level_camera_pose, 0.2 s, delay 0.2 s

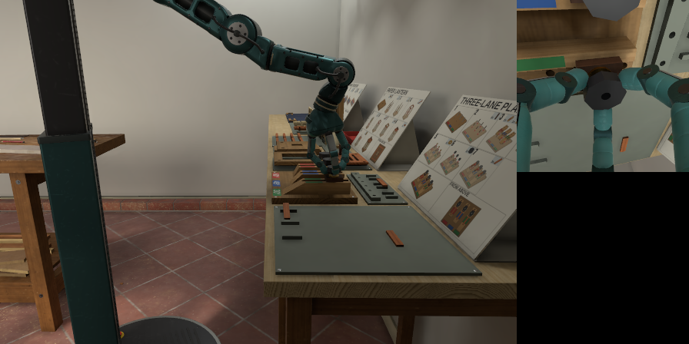R 195 242 912, 22 97 -14, 83 -26 -50, 31, tips 0 -24 152, 21 12 152, -20 12 152. Base. Camera 321, 0 26 96, 100 1 0
R549560478522597486583474450031t500500500i500500500m500500500 B500500500

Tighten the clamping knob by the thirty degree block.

R549560478504596474513474404017t500512495i486490493m513492494
